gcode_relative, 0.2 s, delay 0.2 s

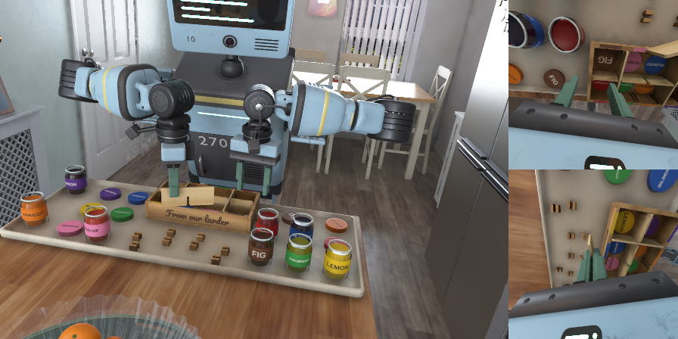R 511 -31 1010, 0 1 -100, -93 -37 0, 3. L 416 132 1000, 0 0 -100, -14 -99 0, 53. Base. Camera 1264 258 1409, -91 -14 -39, -18 98 7

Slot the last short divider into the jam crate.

T1 G91 G1 X-13.7 Y6.6 Z6.3 A0.0 B-0.1 C14.0 S0.0
T2 G91 G1 X24.7 Y37.2 Z4.2 A0.2 B-0.1 C-5.9 S67.9
